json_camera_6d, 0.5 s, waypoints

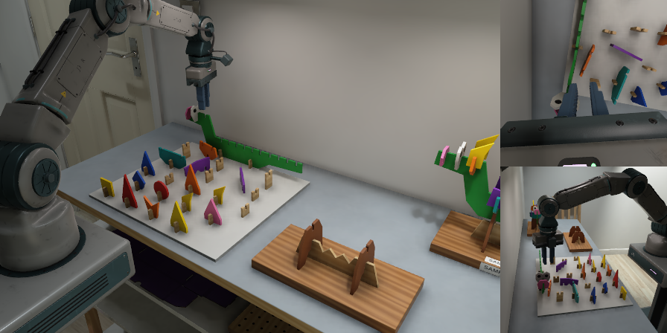R -140 -189 1325, 2 88 48, -34 46 -82, 18. Base. Camera 653, -2 -88 -48
{"arm": {"position": [-0.140, -0.189, 1.325], "rotation": [0.939, 0.151, -0.308, -0.343, 0.456, -0.822], "gripper": 0.018}, "base": [0.000, 0.000, 0.000]}

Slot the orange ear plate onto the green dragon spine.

{"arm": {"position": [-0.130, -0.144, 1.331], "rotation": [0.701, 0.332, -0.631, -0.713, 0.348, -0.609], "gripper": 0.018}, "base": [0.000, 0.000, 0.000]}
